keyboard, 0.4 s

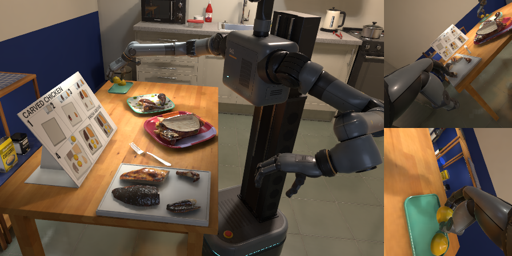R -426 594 1662, -17 94 30, -86 1 -51, 41, tips 17 18 124, 26 75 125, 6 75 125, -15 70 121. L 247 490 603, -28 95 11, 89 30 -34, 68, tips 17 -4 124, 27 -89 125, 6 -89 124, -16 -89 121. Base. Camera 1411, 2 48 88, 100 -5 0

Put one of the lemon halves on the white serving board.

R> d1 r3 s3 x15
